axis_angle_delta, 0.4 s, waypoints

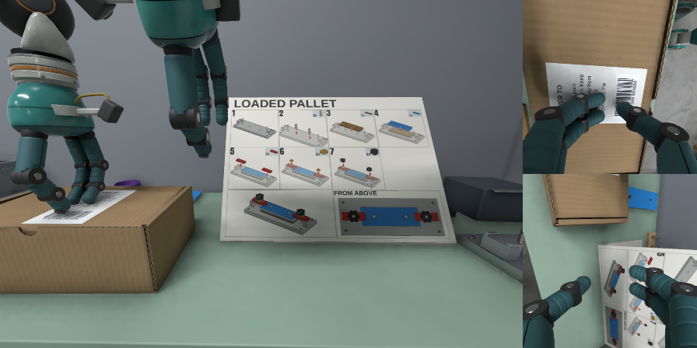R 445 63 1067, 51 0 -86, 86 0 51, 45, tips 0 -31 146, 12 30 147, -12 31 147. L 471 268 970, -6 -1 -100, -100 -1 6, 13, tips 0 16 145, 12 -13 146, -12 -13 146. Base. Head 0 14. Camera 201 0 1072, 97 0 -25, 0 -100 0

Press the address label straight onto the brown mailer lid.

right position: 0.0 0.0 0.0; gripper: 4.5; thumb: 0.0 0.0 0.0; index: 0.0 0.0 0.0; middle: 0.0 0.0 0.0
left position: -3.6 0.0 0.5; rotation: -0.37 0.92 -0.08 0.3; gripper: 1.5; thumb: 0.0 0.0 0.0; index: 0.0 -0.2 0.1; middle: 0.0 -0.2 0.1
base: 0.0 0.0 0.0
head: 0.2 0.0
